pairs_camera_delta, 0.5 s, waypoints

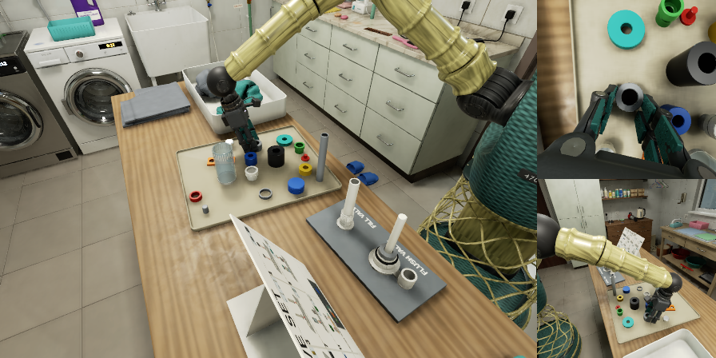R -62 -126 1004, 33 70 64, 0 67 -74, 41. Camera 612, -3 -74 -67

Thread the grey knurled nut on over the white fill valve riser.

position x=+7 y=-17 z=-31 rotation rx=-0.2 ry=-3.3 rz=-3.1 grip=-10
